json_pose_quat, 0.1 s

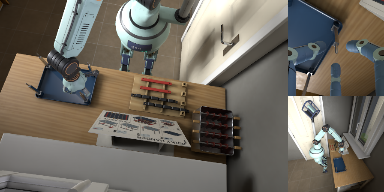R 443 -233 194, 3 0 -100, 100 -2 3, 40, tips 0 -27 146, 24 13 146, -26 14 146. Base. Camera 689 14 993, -32 6 -95, -14 99 10
{"arm": {"position": [0.443, -0.233, 0.194], "rotation": [0.012, 0.713, 0.701, 0.012], "gripper": 0.040, "thumb": [0.000, -0.027, 0.146], "index": [0.024, 0.013, 0.146], "middle": [-0.026, 0.014, 0.146]}, "base": [0.000, 0.000, 0.000]}

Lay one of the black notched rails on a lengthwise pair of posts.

{"arm": {"position": [0.441, -0.199, 0.213], "rotation": [0.014, 0.712, 0.703, 0.002], "gripper": 0.048, "thumb": [0.000, -0.032, 0.147], "index": [0.027, 0.016, 0.146], "middle": [-0.028, 0.016, 0.147]}}
